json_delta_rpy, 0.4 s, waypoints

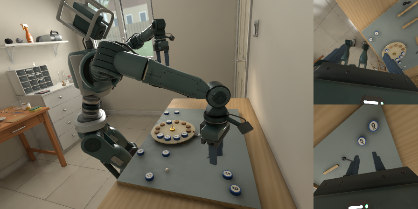R 318 -660 89, 0 0 -100, -86 -51 0, 38. L 410 -76 325, 0 0 -100, 0 -100 0, 110. Base. Camera 30 -1015 453, 29 89 -36, 93 -35 -13

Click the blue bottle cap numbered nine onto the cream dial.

{"right": {"position": {"x": 2.3, "y": -79.1, "z": -31.3}, "rotation": {"roll": -0.1, "pitch": 0.2, "yaw": -7.0}}, "left": {"position": {"x": -0.1, "y": 0.4, "z": -0.1}}}
